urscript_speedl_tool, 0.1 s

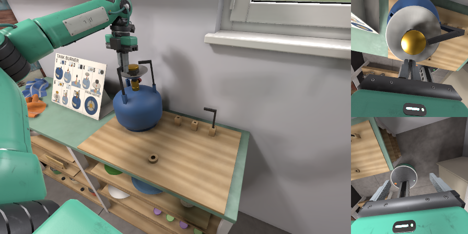R 391 135 194, 0 100 0, 88 0 -48, 110. L -206 252 632, -7 99 -14, 92 1 -39, 8. Base. Head 29 38. Camera 570, 0 62 79, 100 0 0

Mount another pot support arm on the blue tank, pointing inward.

speedl(in_tool([0.000, 0.000, 0.000, 0.00, 0.00, 0.00]), a=5) # right
rq_move(0) # right
speedl(in_tool([0.005, 0.000, -0.008, 0.01, -0.03, 0.01]), a=5) # left
rq_move(196) # left
set_base([0.000, 0.000, 0.00])
set_head([0.00, 0.00])
